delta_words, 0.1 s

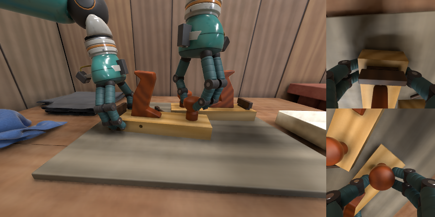R 64 67 241, -2 100 0, 54 1 -84, 32, tips 0 -24 145, 12 26 146, -12 24 146. L -99 120 269, 21 98 -4, 17 0 99, 62, tips 0 42 145, 12 -37 146, -12 -38 146. Base. Head -5 20. Camera 156, 0 34 94, 100 0 0

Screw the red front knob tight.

R right 1 up 1 tipnear 1 cw 28 close 15t500524490i500479494m500480493 L right 0 close 14t500471493i500523495m500524494 B500500500
